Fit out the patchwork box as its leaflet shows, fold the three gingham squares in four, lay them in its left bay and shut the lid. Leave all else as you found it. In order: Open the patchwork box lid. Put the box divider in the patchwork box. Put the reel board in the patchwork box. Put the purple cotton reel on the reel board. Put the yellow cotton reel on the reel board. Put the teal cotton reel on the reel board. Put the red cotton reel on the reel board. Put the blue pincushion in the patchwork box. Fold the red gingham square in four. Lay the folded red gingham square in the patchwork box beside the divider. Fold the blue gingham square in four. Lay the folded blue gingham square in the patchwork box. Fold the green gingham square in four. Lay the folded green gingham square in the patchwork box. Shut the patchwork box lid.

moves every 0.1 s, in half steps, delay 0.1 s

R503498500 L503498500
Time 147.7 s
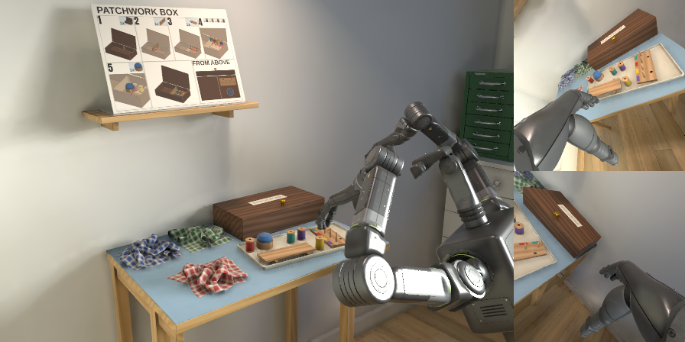C515 R611602632500600500423500564096t515488623i521606624m504606625r487607622l472604602e688595651 L561614531500600500577500436096t515512623i521394624m504394625r487393622l472396602e556612456

R504494498 L503494500
R506486497e497494500 L504486498e496494504
R506474497501500501500e496486499 L506474497501500501500e497486506
R507464496e498476496 L507466496e501474501
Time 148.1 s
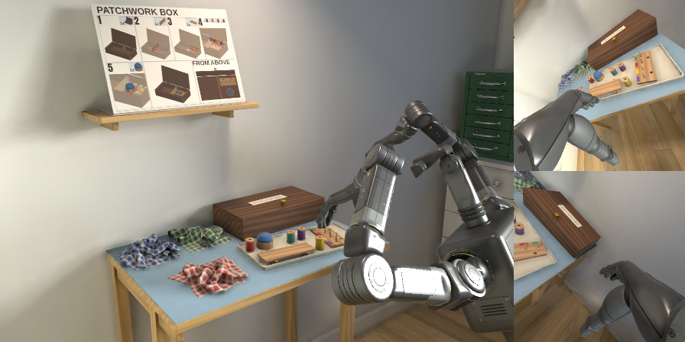C515 R612601632500600500423500564096t515488623i521606624m504606625r487607622l472604602e688594651 L561613531501600500577500436096t515512623i521394624m504394625r487393622l472396602e556611456

R506462497501500501500e501468496 L506462497e504468498
R503454497e505458491 L504454498501500501500e506458497
R503448497e505454489 L504448498e508452497
R503446500e502454489 L504446498e507452501
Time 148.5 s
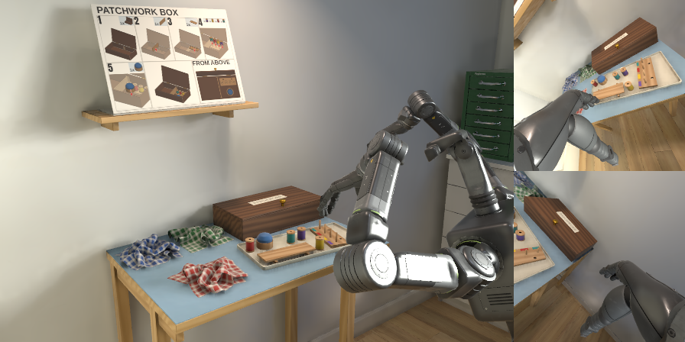C515 R613591631499600501423499564096t515488623i521606624m504606625r487607622l472604602e688587650 L562603530499600502577501436096t515512623i521394624m504394625r487393622l472396602e557604456

R501446501e505452489 L501446499e508450500
R503450500e509450487 L500450500e510450495
R503452500e511452488 L503452500e512450493
R503456500e511454488 L503456500e512452493
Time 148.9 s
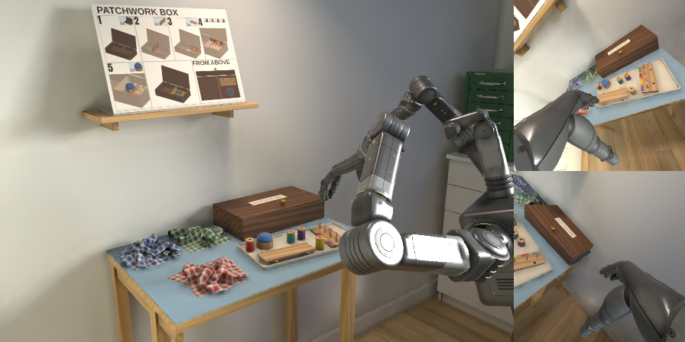C515 R613579631499600501423499564096t515488623i521606624m504606625r487607622l472604602e690576647 L562592530500600501577501436096t515512623i521394624m504394625r487393622l472396602e559594455

R500456500e508454488 L501456501e511454494
R500456500e508454488 L501456501e510454495
R500454500e509452487 L503452500e511452494
R503454500e509454487 L501452499e511454497
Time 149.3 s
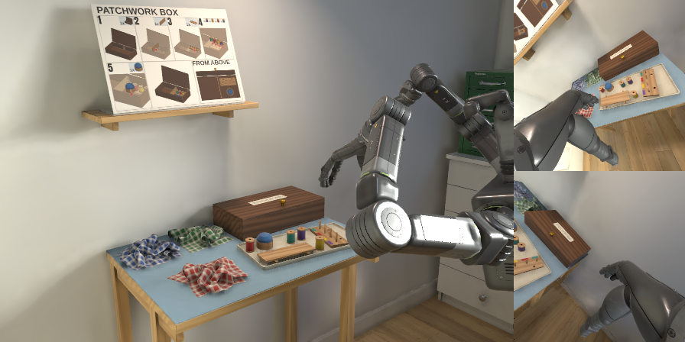C515 R613570631499600501423499564096t515488623i521606624m504606625r487607622l472604602e692565644 L562583530500600501577501436096t515512623i521394624m504394625r487393622l472396602e561584454

R503460500e507460490 L503458500e508460497
R501460501e507460490 L501460501e508460497
R501456501e507458490 L501458501e508458497
R503454500e507456490 L503456500e510456498
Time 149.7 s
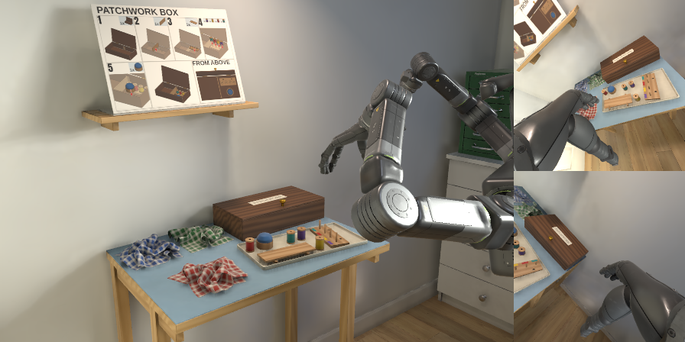C515 R612561631499600501423499564096t515488623i521606624m504606625r487607622l472604602e693556641 L562574530500600501577501436096t515512623i521394624m504394625r487393622l472396602e564574453

R503454500e508452488 L503452500e510454498
R501454501e507452487 L500452500e508454500
R501462501e505460491 L500460500e507460498
R500460500e504460490 L501460501e507460501
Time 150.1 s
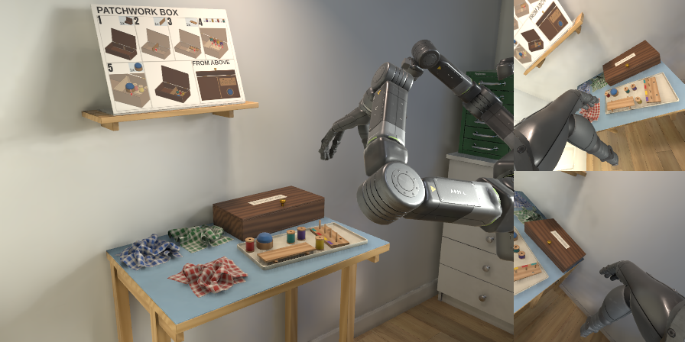C515 R613553631499600501423499564096t515488623i521606624m504606625r487607622l472604602e695546639 L562566530500600501577501436096t515512623i521394624m504394625r487393622l472396602e566565452

R500462500e504460490 L501462501e506462500
R503462500e503462491 L501462501e506464503
R501460501e503462491 L501458501499500501500e506462503
R501464501e503464494 L503464500e504466501
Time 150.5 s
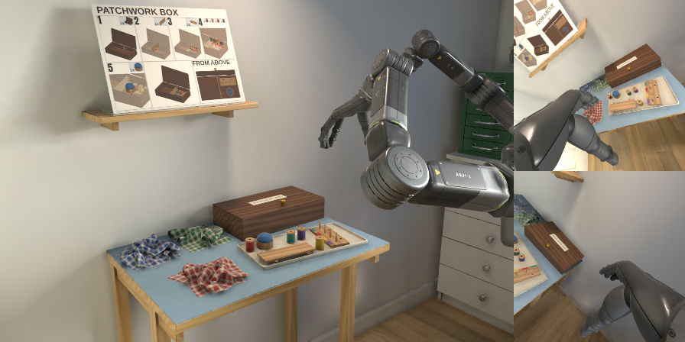C515 R612546631500600501423499564096t515488623i521606624m504606625r487607622l472604602e696538637 L561558530500600501577501436096t515512623i521394624m504394625r487393622l472396602e567557452

R501464501e503462494 L501462499500500500500e504466501
R501454501e503456491 L501454501e504460501
R503456500e503456491 L501456501e504460504
R503462500499500499500e501462493 L503462500499500499500e503466503
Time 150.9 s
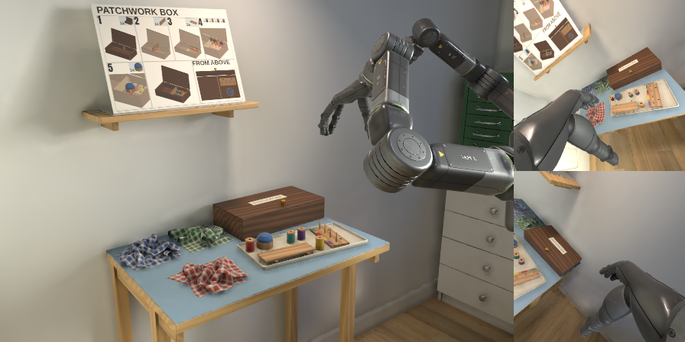C515 R612536632499600501423499564096t515488623i521606624m504606625r487607622l472604602e696529635 L561549530500600501577501436096t515512623i521394624m504394625r487393622l472396602e568549453

R500464500e500464494 L501464501e502468504
R500464500e501464496 L501462501e503468503
R501468501e504466498 L501468501e501472501
R503476500e503474500 L503476500e500480503
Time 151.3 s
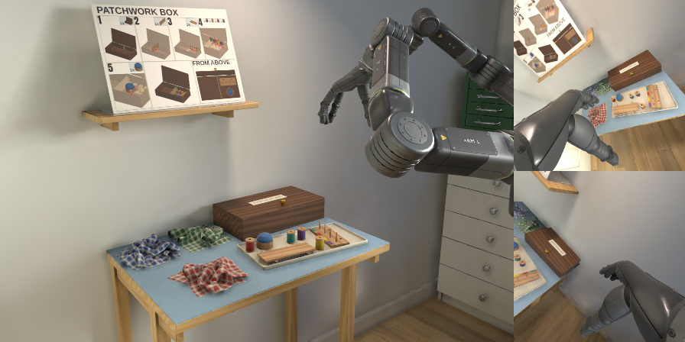C515 R611529632500600500423500564096t515488623i521606624m504606625r487607622l472604602e696521634 L561542531500600500577500436096t515512623i521394624m504394625r487393622l472396602e569542454

R503486500e501486501 L503484500e502492504
Le499500504
hold
hold
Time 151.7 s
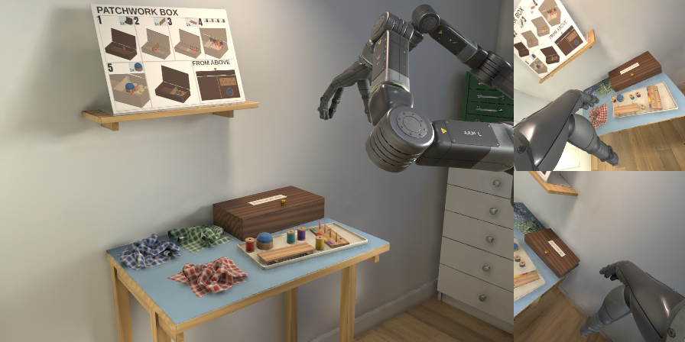C515 R611527632500600500423500564096t515488623i521606624m504606625r487607622l472604602e697518634 L561540531500600500577500436096t515512623i521394624m504394625r487393622l472396602e568540454

hold
hold
hold
R501498499499500501500
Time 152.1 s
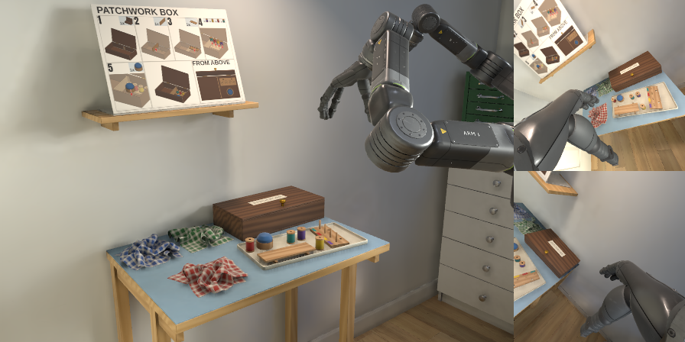C515 R611527632500600500423500564096t515488623i521606624m504606625r487607622l472604602e696518634 L561539531500600500577500436096t515512623i521394624m504394625r487393622l472396602e568540454

R498500493494498503500
R495506485489498506500
R492510476480496509500e506508505
R488512466475496512500e510510507
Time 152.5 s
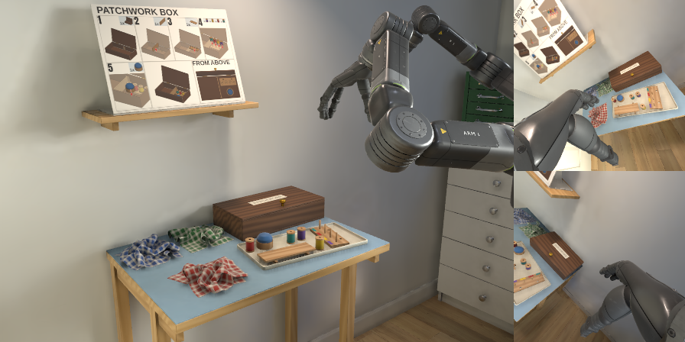C515 R610528629497600494422501563096t515488623i521606624m504606625r487607622l472604602e696519634 L561539531500600500577500436096t515512623i521394624m504394625r487393622l472396602e568540454

R486510459468496517500e510516510
R484510450460496517500e512520511
R485508442452496519500e516524512
R485502434444496519500e519524512
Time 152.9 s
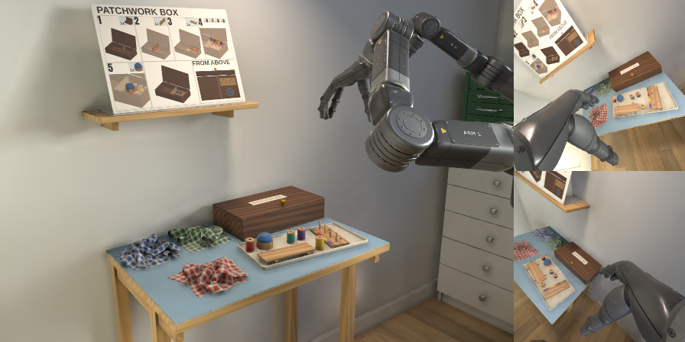C515 R606530621488596473420507560096t515488623i521606624m504606625r487607622l472604602e699522636 L561539531500600500577500436096t515512623i521394624m504394625r487393622l472396602e568539454

R489492430436498519500e520530513
R493478428427502519500e522534515
R499468428418504517500e525536515
R504454435410506514500e526534513
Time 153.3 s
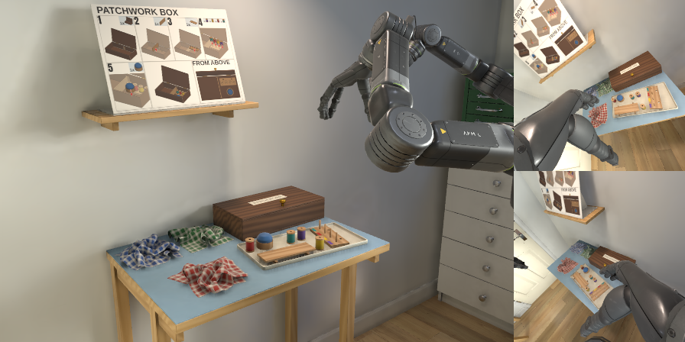C515 R603527602476566429418525551096t515488623i521606624m504606625r487607622l472604602e702528639 L561539531500600500577500436096t515512623i521394624m504394625r487393622l472396602e568540454

R508440447401508509500e529538513
R511426461394510505500e527538512
R513416480390510501500e529540510
R513412501385508497500e526538508
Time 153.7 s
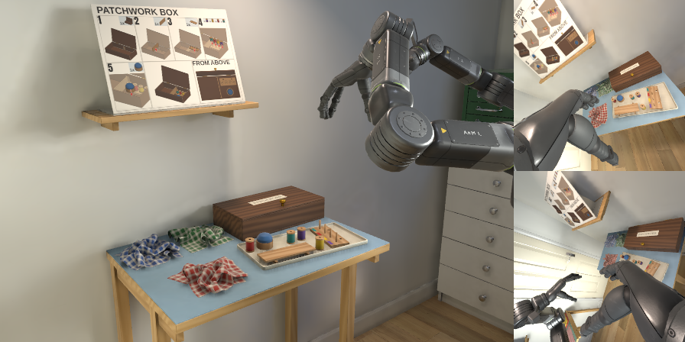C515 R603514592469511406418547532096t515488623i521606624m504606625r487607622l472604602e708535642 L561539531500600500577500436096t515512623i521394624m504394625r487393622l472396602e568539454

R509412525382508491500e526534508
R504420548379508488500e520532505
R499434568378508484500e516532504
R493452584378508481500e509532503
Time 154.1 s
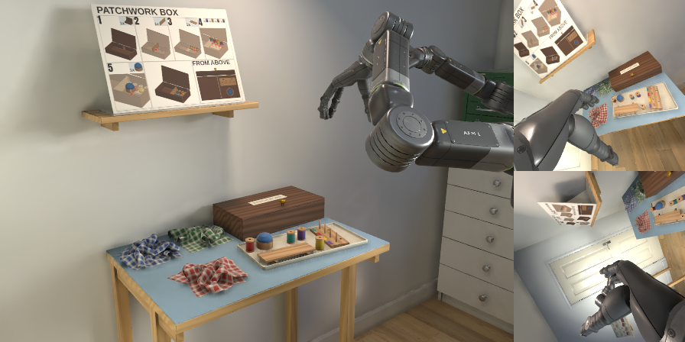C515 R604492599460432439423562482096t515488623i521606624m504606625r487607622l472604602e713542643 L561539531500600500577500436096t515512623i521394624m504394625r487393622l472396602e568540454

R486476594378508479500e509530503 L501498499
R481506597379506474500
R478536594383506470500
R476564584384506466500
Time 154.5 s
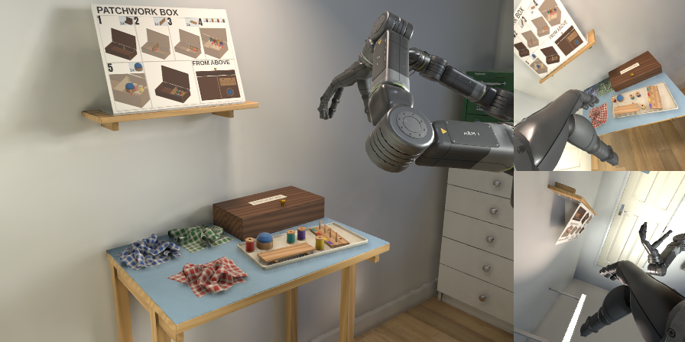C515 R600489622443419514431538439096t515488623i521606624m504606625r487607622l472604602e714548644 L561539531500600500577500436096t515512623i521394624m504394625r487393622l472396602e568540454

R477590569391508461500e497526500
R482612549395508457500e493526499
R491628527401506454500e496524499
R502634507408506452500e499520499
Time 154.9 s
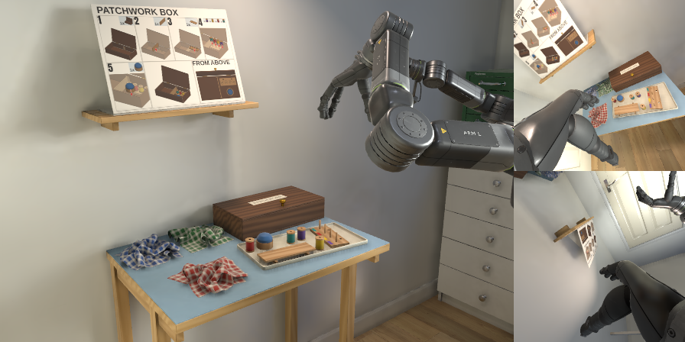C515 R594512638428472564433503426096t515488623i521606624m504606625r487607622l472604602e713553643 L561539531500600500577500436096t515512623i521394624m504394625r487393622l472396602e568539454

R511636488415508450500e496520499
R523632472422506449500e499518499
R534626458429506447500e499518499
R545610449437504447500e494516497
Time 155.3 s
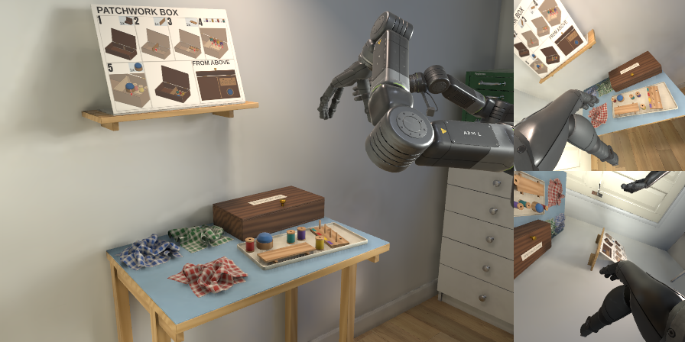C515 R597544635434539564427485433096t515488623i521606624m504606625r487607622l472604602e713558643 L561539531500600500577500436096t515512623i521394624m504394625r487393622l472396602e568540454

R550598443445504448500e496516499
R556582443453502453500e499514499
R556570446460500457500e497514497
R554554452466500460500e499510499
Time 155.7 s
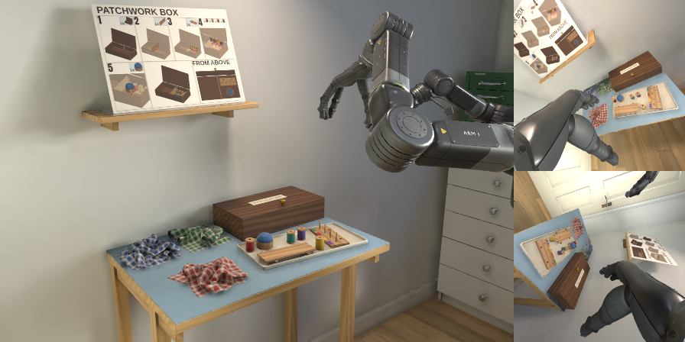C515 R609565622457580542421488440096t515488623i521606624m504606625r487607622l472604602e712561643 L561539531500600500577500436096t515512623i521394624m504394625r487393622l472396602e568540454

R550542456472500466500e494508497
R545532463478500471500e499508499
R539524470484498476500e499506499
R529514481490498482500e496504499
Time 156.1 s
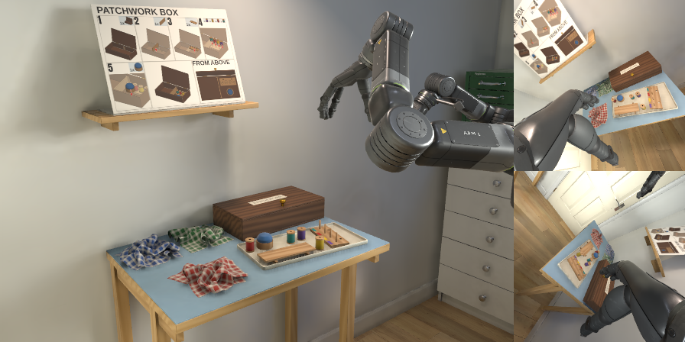C515 R620575613478594525419497442096t515488623i521606624m504606625r487607622l472604602e712564642 L561539531500600500577500436096t515512623i521394624m504394625r487393622l472396602e568540454

R518508487493500488500
R510502493
hold
R503498500
